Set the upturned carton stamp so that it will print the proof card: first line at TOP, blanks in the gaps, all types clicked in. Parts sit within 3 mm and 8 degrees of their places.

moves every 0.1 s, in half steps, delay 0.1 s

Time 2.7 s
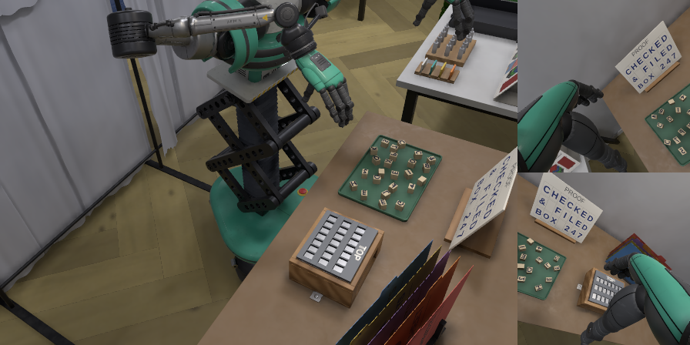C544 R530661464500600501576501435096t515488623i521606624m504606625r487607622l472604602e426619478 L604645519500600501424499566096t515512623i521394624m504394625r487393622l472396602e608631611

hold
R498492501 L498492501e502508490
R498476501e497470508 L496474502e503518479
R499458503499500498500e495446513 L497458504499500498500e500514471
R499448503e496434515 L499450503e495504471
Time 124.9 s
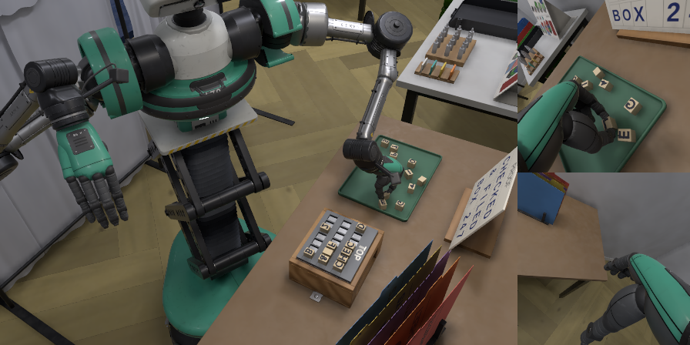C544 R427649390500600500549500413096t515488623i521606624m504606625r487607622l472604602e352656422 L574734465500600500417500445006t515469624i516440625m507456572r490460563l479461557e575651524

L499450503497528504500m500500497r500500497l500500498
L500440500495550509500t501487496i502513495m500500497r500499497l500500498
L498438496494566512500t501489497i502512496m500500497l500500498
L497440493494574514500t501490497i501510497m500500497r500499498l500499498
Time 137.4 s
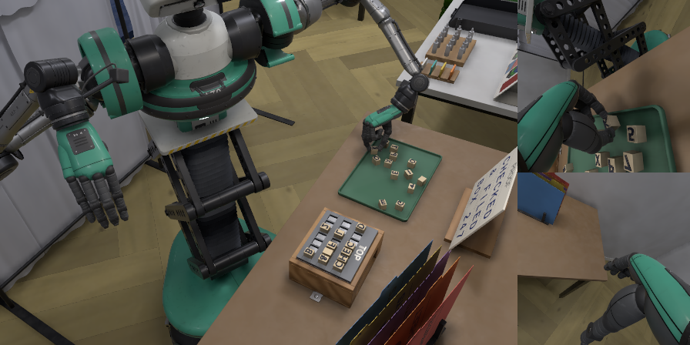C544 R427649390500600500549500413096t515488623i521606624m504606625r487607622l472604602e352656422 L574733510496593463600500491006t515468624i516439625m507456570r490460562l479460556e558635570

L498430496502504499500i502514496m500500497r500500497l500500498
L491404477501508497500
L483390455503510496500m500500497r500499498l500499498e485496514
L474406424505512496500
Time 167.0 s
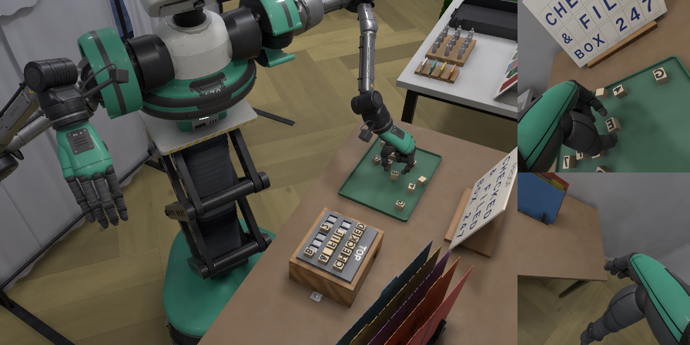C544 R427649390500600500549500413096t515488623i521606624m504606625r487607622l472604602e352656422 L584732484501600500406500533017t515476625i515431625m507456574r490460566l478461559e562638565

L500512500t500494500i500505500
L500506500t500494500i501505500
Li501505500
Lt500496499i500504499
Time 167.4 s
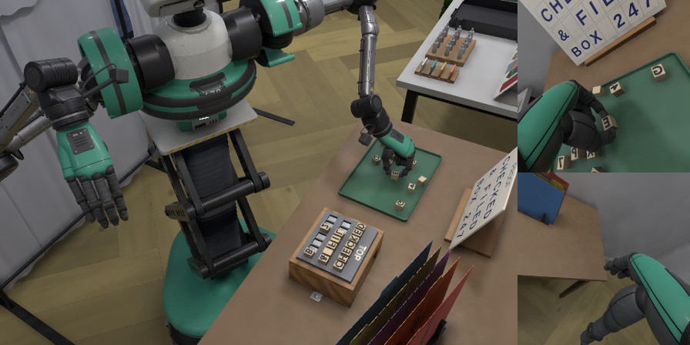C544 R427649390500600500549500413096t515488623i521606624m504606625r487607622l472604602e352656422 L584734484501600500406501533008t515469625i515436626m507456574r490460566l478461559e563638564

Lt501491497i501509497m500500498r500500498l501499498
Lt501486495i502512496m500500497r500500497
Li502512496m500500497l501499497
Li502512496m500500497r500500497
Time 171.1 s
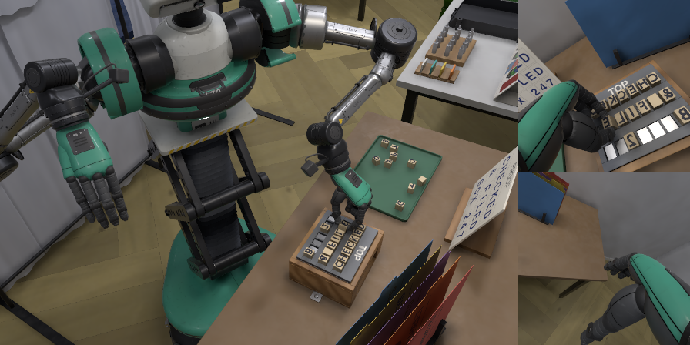C544 R427649390500600500549500413096t515488623i521606624m504606625r487607622l472604602e352656422 L540714423483598490415491552006t516467624i516438625m507455563r489457556l478458551e575649510

L499504498505500487500
L495504498508500479500
L492504497508498476500e487500451
L491504495508498479500
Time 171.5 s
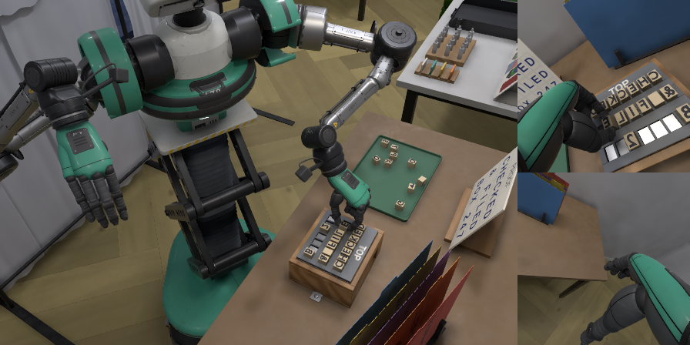C544 R427649390500600500549500413096t515488623i521606624m504606625r487607622l472604602e352656422 L540715423492599493415497552006t516468624i516438625m507455563r489457556l478458551e574649505

hold
hold
hold
L500500500t501493498i501506498
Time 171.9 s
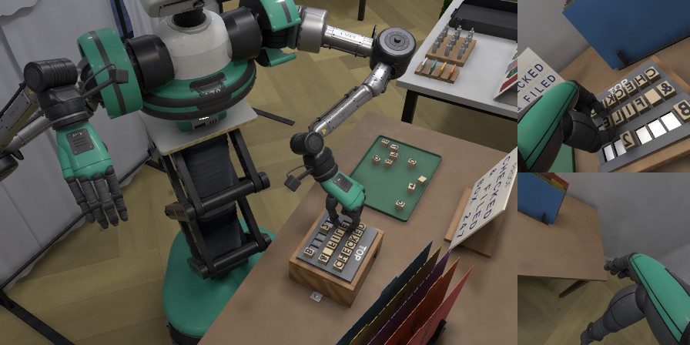C544 R427649390500600500549500413096t515488623i521606624m504606625r487607622l472604602e352656422 L539715422502600497414503551006t516468624i516438625m507455563r489457556l478458551e572649500

L500502500t499500500i500501500
L498502501t500501500i500499500
Lt500501500i500499500
L498500501t500502500i500498500
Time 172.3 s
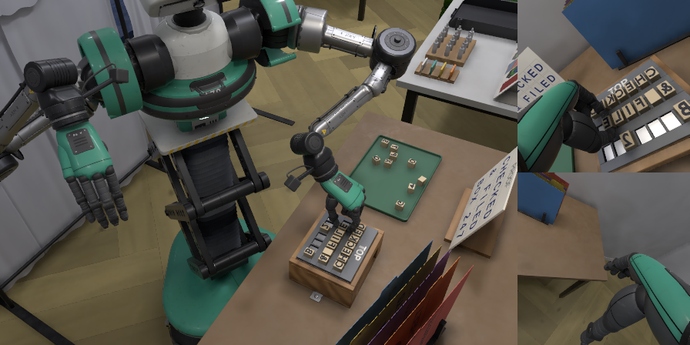C544 R427649390500600500549500413096t515488623i521606624m504606625r487607622l472604602e352656422 L539716422502600497414503551008t515469624i516437625m507455563r489457556l478458551e572649500

L498498501t500503500i500497500
L498490501t500503500i500496500
L498482501503502501500i500496500
L498476501505502506500t500502500i500499500m500501503r500501502l500501501
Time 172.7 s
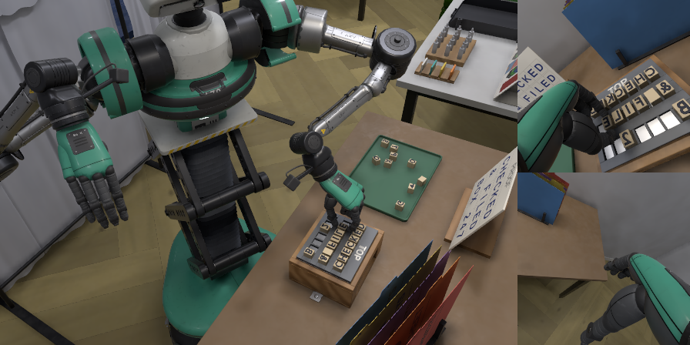C544 R427649390500600500549500413096t515488623i521606624m504606625r487607622l472604602e352656422 L538715423502600497414503551013t515472624i516434625m507455563r489457556l478458551e572649499

L497476504511502513500m500501507r501503503l501503503
L490484511511500515500m500502507r500502506l501502506
L484494517511500513500i499500500m499500506r500501504l501501504
L486506513m499500502l500500502
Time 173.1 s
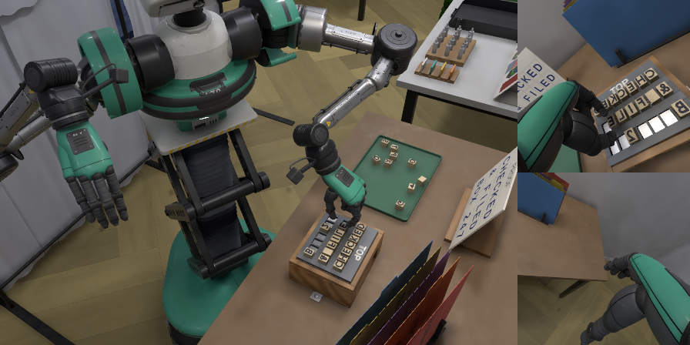C544 R427649390500600500549500413096t515488623i521606624m504606625r487607622l472604602e352656422 L537711424494600503415494552014t515474624i516433625m507456569r490460559l478460554e573647501

L495514504m500500502r500500502l500500502
L500518500m500500502
L500520500r500500502
L498520501i500498501m500500502r500500502l501500502
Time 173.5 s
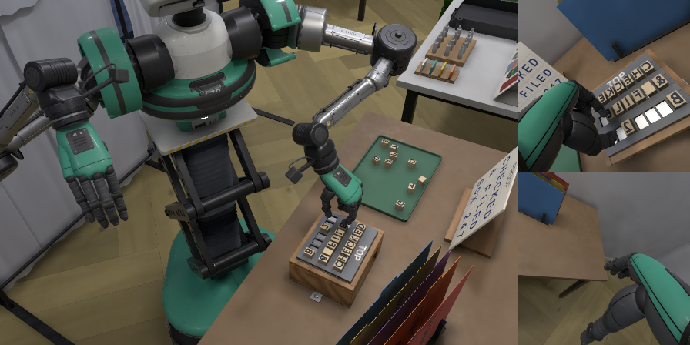C544 R427649390500600500549500413096t515488623i521606624m504606625r487607622l472604602e352656422 L535712425492600505415491552013t515474624i515434625m506457572r490460563l478460557e573648501

Li500497501r500500502
Lr500500502
Li500496502
Lt500502500i500494502
L497510504i500493502
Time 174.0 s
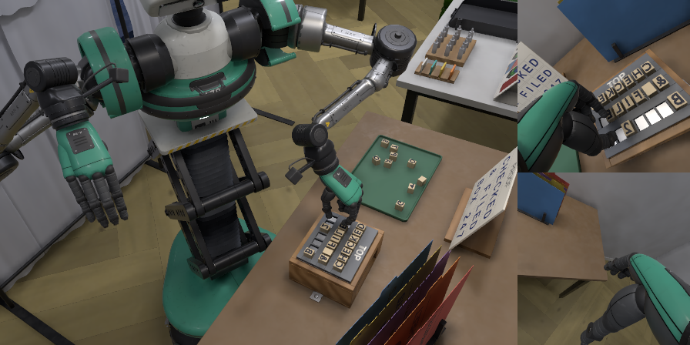C544 R427649390500600500549500413096t515488623i521606624m504606625r487607622l472604602e352657422 L536712425493600504415492552013t515474624i515435624m507457574r490460565l479460559e573648501

L500500504t500501500i500492502e501492502
L512474506504502503500i500493501e507480514
L530450512503506501500i500493501e513472536
L567450530500512500500i500501499e518474580
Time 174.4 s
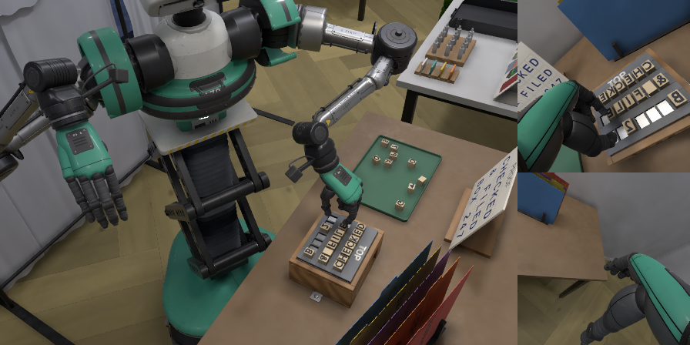C544 R427649390500600500549500413096t515488623i521606624m504606625r487607622l472604602e352656422 L536710426492600505415490552018t515476624i515428626m506457574r490460566l479460559e573646502

L601470549499516498500i500504499e520474621
L614488572496518497500
L606498587496522497500
L591500603498524496500
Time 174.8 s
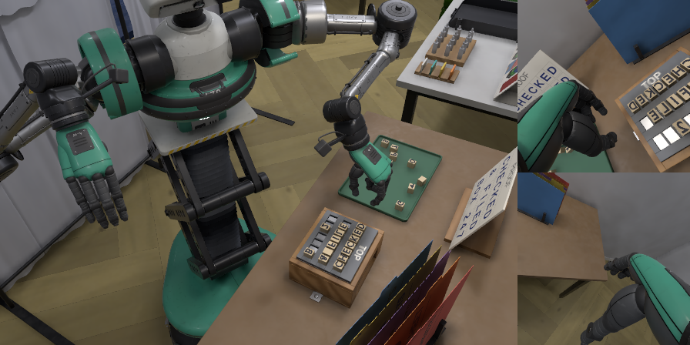C544 R427649390500600500549500413096t515488623i521606624m504606625r487607622l472604602e352657422 L555703436493600505421491561017t515475624i515430625m506457574r490460566l479460559e577641525

L577502614498524496500
L565502622496524497500
L554504627496524495500
L537512633498524496500
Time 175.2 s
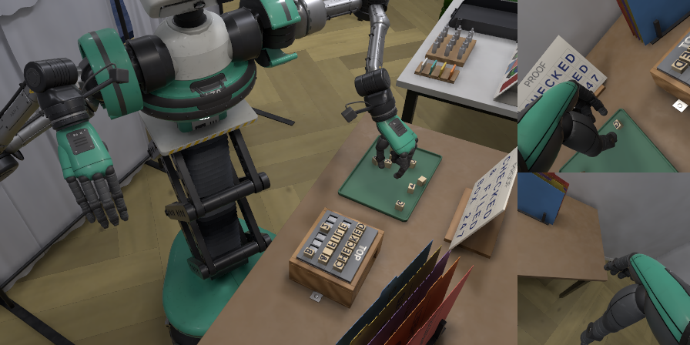C544 R427649390500600500549500413096t515488623i521606624m504606625r487607622l472604602e352656422 L572703459496600504434494575017t515475624i515430625m506457574r490460566l479460559e566639560

L520520635498524496500e379470613
L501534628496522497500e380464588
L487552617496522497500e401456556
L486574587497520499500e448468525
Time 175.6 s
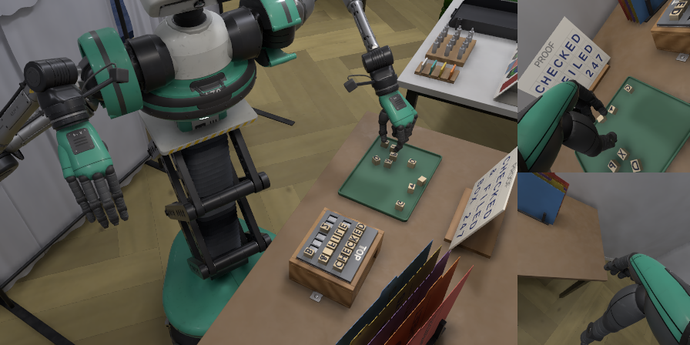C544 R427649390500600500549500413096t515488623i521606624m504606625r487607622l472604602e352656422 L576708487499600501447498585017t515475624i515430625m506457574r490460566l479460559e541632584

L492586553497516499500e493494503
L498576523500510500500
L499556507500506500500
L500532500
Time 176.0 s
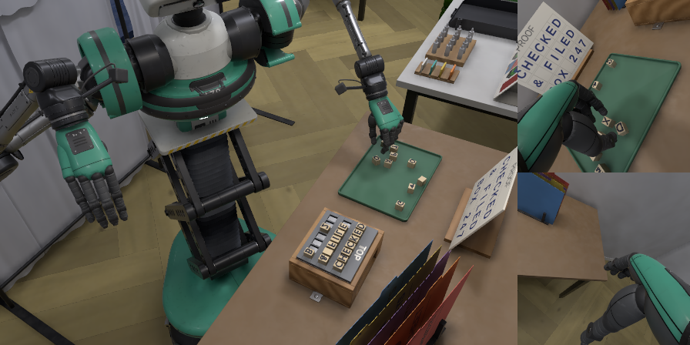C544 R427649390500600500549500413096t515488623i521606624m504606625r487607622l472604602e352656422 L574724500500600500458500591017t515475624i515430625m506457574r490460566l479460559e536629586

L500516500
hold
hold
hold
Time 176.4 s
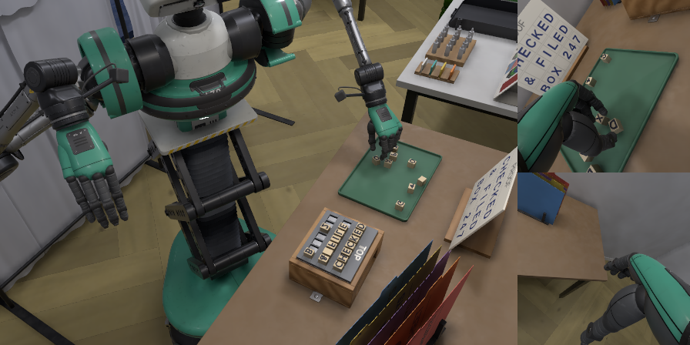C544 R427649390500600500549500413096t515488623i521606624m504606625r487607622l472604602e352656422 L574729500500600500459500591017t515475624i515430625m506457574r490460566l479460559e538631586

L502506499500502500500
L504514498
L504520498
L502520499t500497500i500503500
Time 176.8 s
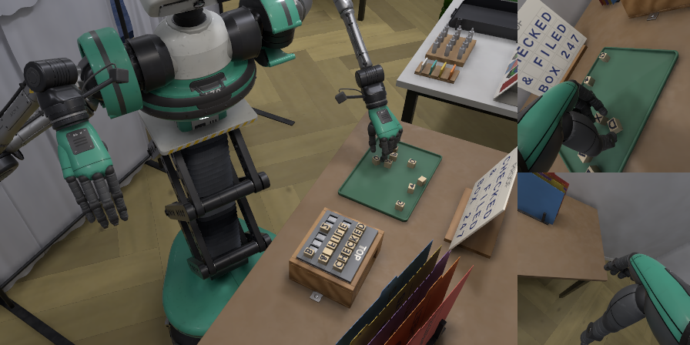C544 R427649390500600500549500413096t515488623i521606624m504606625r487607622l472604602e352656422 L574731500500600500460500591017t515475624i515430625m506457574r490460566l479460559e539632585

L500518500t500495500i500505500
L498512501
L500506500t500495500i500505500
Lt500496500i500505500
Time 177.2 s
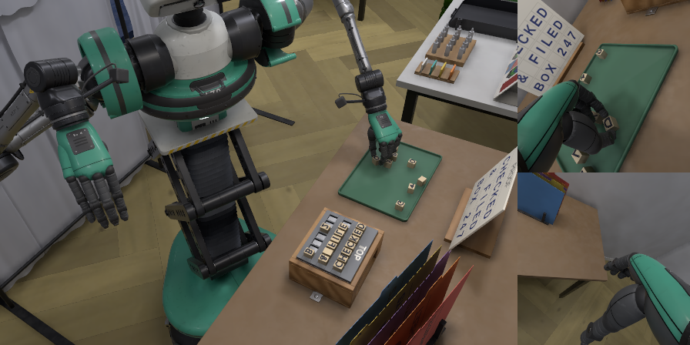C544 R427649390500600500549500413096t515488623i521606624m504606625r487607622l472604602e352656422 L574734500500600500460500591010t515471624i516435625m506457574r490460566l479460559e541635585

L500500500t500496500i500505500
Lt500496498i500505498
Lt501490497i501510497m500500497r500500497l500500498
Lt501487496i502512496
Lt501487496i502512496m500500497r500500497l501500497
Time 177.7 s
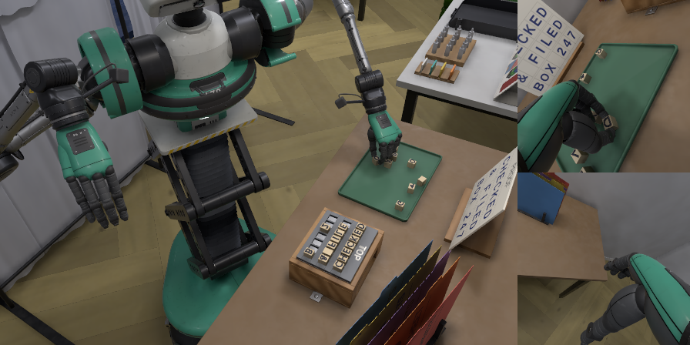C544 R427649390500600500549500413096t515488623i521606624m504606625r487607622l472604602e352656422 L574734500500600500460500591006t515469624i515438625m507457572r490460564l479460558e541635584

L500492500t501486496i502513496m500500497r500500497
L500482500m500500497l501499498
L500456500501498502500m500500497r500500497l500500498
L502428495502494504500m500500497l500500498e477464509
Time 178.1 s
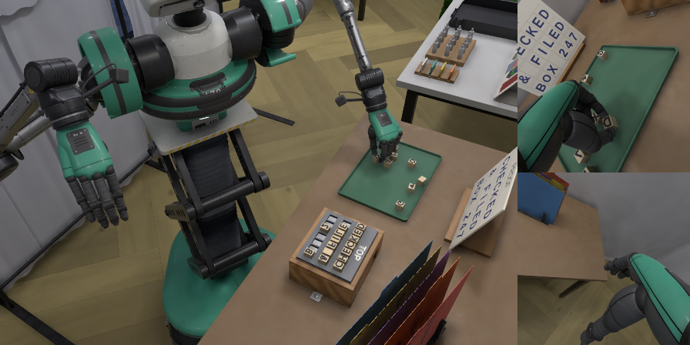C544 R427649390500600500549500413096t515488623i521606624m504606625r487607622l472604602e352656422 L574731500500600500459500591005t515468624i515439625m507457569r490460561l479460555e540633585

L506402475502488504500m500500497r500499497l500500498
L512390452503484505500
L520406422501480506500m500500497r500499498l500499498
L524434393502478508500
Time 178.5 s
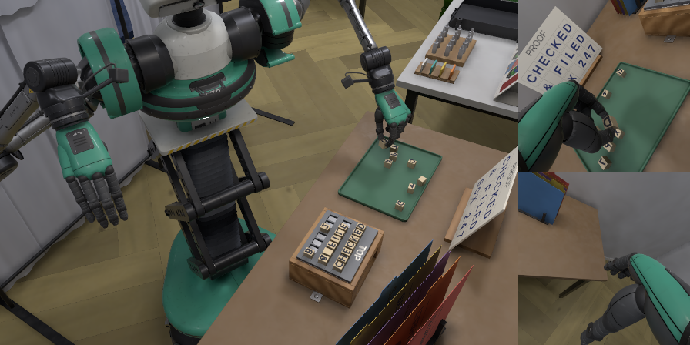C544 R427649390500600500549500413096t515488623i521606624m504606625r487607622l472604602e352656422 L576711493497600501451498587005t515468624i515439625m507456566r490459558l479460553e537628586

L515458375502476508500
L494472368499476507500m500499499r500499499l500499499
L472484367498476505500
L454490371499474507500
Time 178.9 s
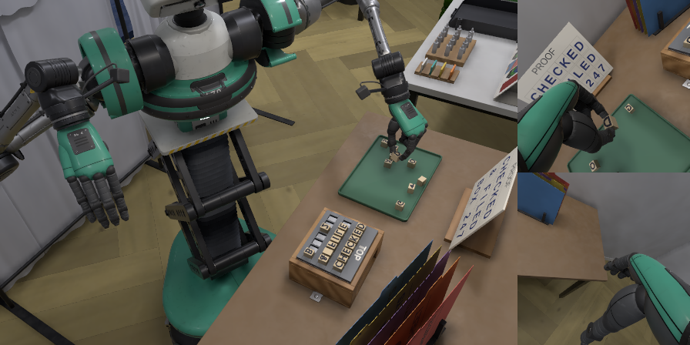C544 R428649390500600500549500413096t515488623i521606624m504606625r487607622l472604602e352656422 L577703466491600500437494577006t515468624i515439625m507456563r490458557l478458551e557635572

L439496378499474507500i502514495r499498499
L428498386498476505500
L412498400496478506500e540518366
L399498415496478506500e525510368
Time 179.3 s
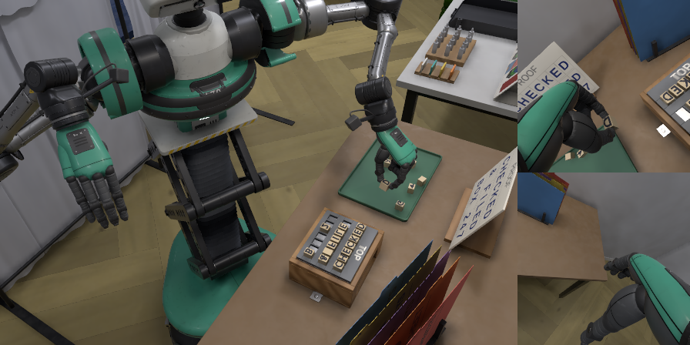C544 R427649390500600500549500413096t515488623i521606624m504606625r487607622l472604602e352656422 L564702441486599498424491565006t515468624i515439625m507455563r490457556l478458551e573641544

L398506436498480505500
L408520456498484505500
L441530475497490504500
L472536489499494503500
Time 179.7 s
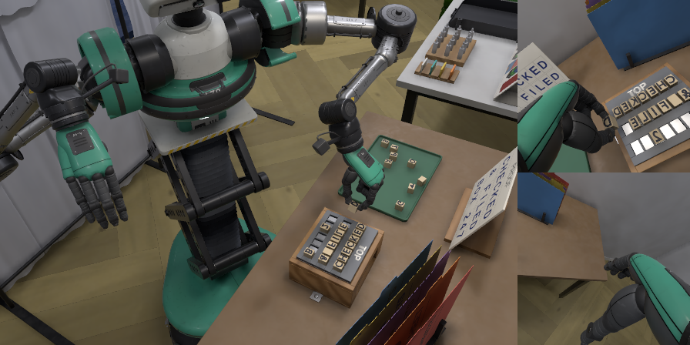C544 R427649390500600500549500413096t515488623i521606624m504606625r487607622l472604602e352656422 L544704428483598494417489554006t515468624i515439625m507455563r489457556l478458551e576644519

L492528497
L497516499
L500506500
hold
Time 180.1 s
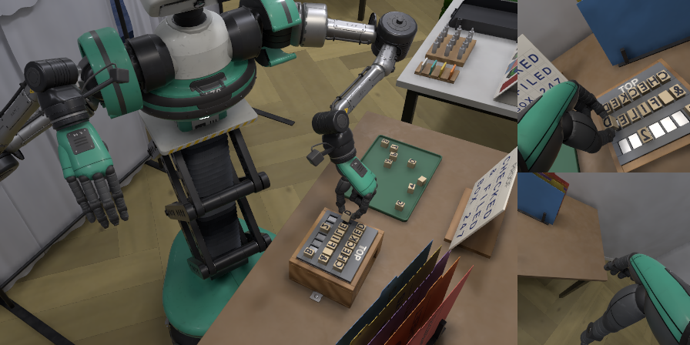C544 R427649390500600500549500413096t515488623i521606624m504606625r487607622l472604602e352656422 L542709427482598493416488553006t515468624i515439625m507455563r489457556l478458551e576647515

hold
hold
L501508502501498502500
L501516502
L501518502501500502500
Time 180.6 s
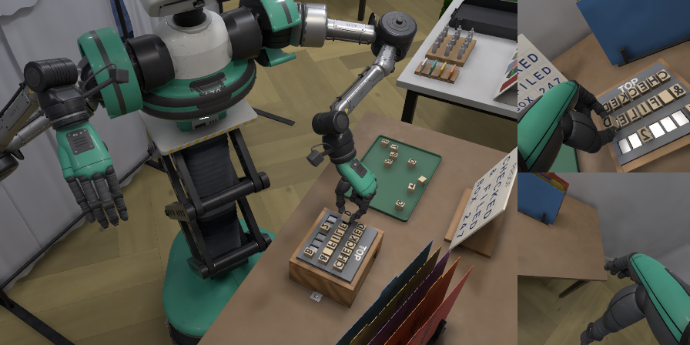C544 R427649390500600500549500413096t515488623i521606624m504606625r487607622l472604602e352656422 L542710427482598494416488552006t515468624i515439625m507455563r489457556l478458551e576647515

L503516501
L503510501
L503506501
L504504500
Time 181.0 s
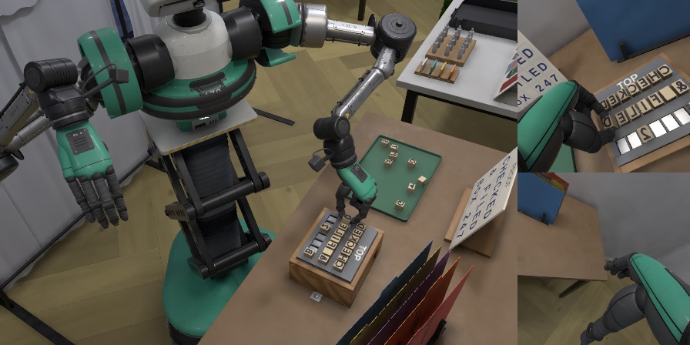C544 R427649390500600500549500413096t515488623i521606624m504606625r487607622l472604602e352656422 L542714427481598494416487552006t515468624i515439625m507455563r489457556l478458551e576648515

L504502500502500495500
L497502499505500487500
L492504497508500479500e495500458
L492504497508500476500
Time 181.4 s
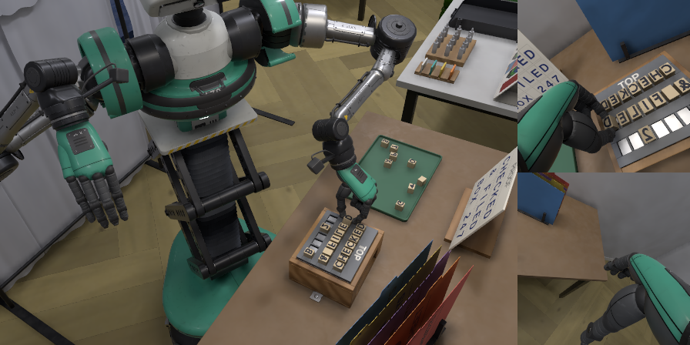C544 R427649390500600500549500413096t515488623i521606624m504606625r487607622l472604602e352656422 L543714427485599496415490552006t515468624i515439625m507455563r489457556l478458551e575649513

L492504497508500479500
hold
L497500499
hold
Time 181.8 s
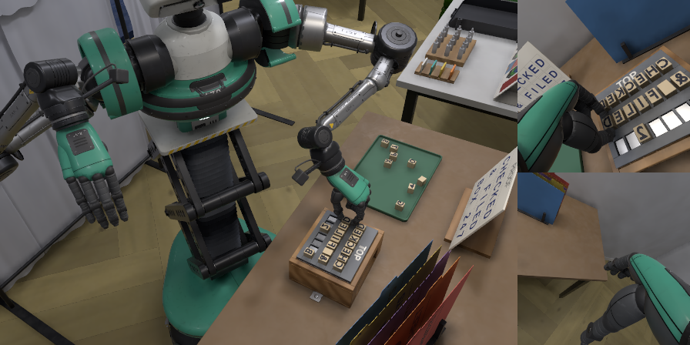C544 R427649390500600500549500413096t515488623i521606624m504606625r487607622l472604602e352656422 L542715427499600500415499552006t515468624i515439625m507455563r489457556l478458551e574649505

hold
L500500500t501489497i502510497
L500502500t500496499i500503499
Lt500501500i500499500
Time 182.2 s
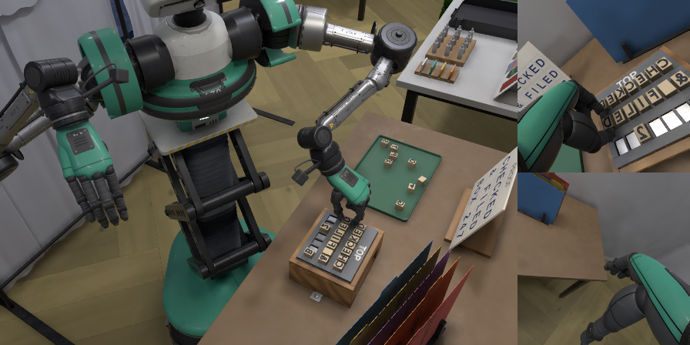C544 R427649390500600500549500413096t515488623i521606624m504606625r487607622l472604602e352656422 L542715427499600500415499552006t515468624i515439625m507455563r489457556l478458551e574649505

L498500501t500502500i500499500
L498498501t500502500i500498500
L498496501t500502500i500498500
L498490501t500503500i500496500
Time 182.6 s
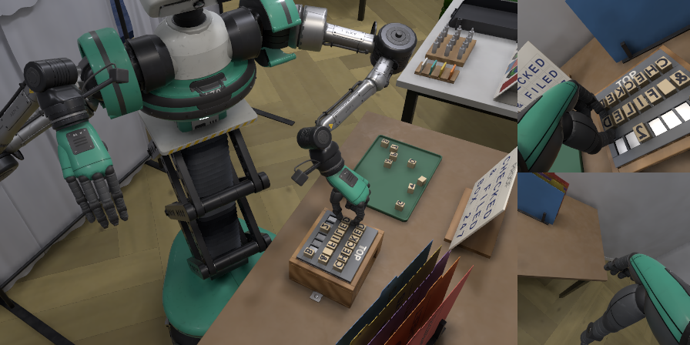C544 R427649390500600500549500413096t515488623i521606624m504606625r487607622l472604602e352656422 L542715427499600500414499552010t515471624i515437625m507455563r489457556l478458551e574649505

L499482503
L499476503504500505500t500502500m500501505r500501502l500500502
L497478504507500510500m500502507r500502506l501502505
L487486511507500510500m500501507r500502504l500501503
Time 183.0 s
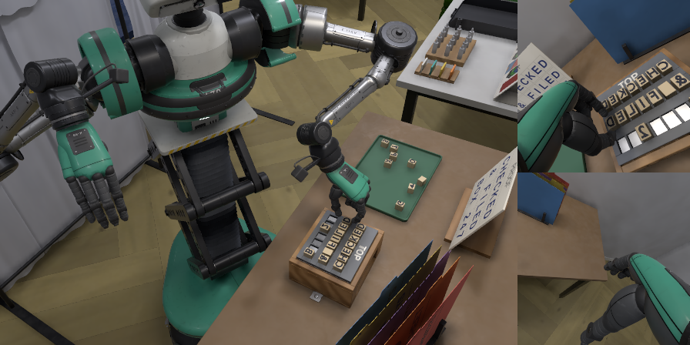C544 R427649390500600500549500413096t515488623i521606624m504606625r487607622l472604602e352656422 L541712427498600501414497552014t515474624i515433625m507456564r490457556l478458551e574648506

L478496515506500508500m499500505r500502506l501502505
L484506512m499499504r500501505
L495514504m500500502
L500518500501500502500m500500502l500500502
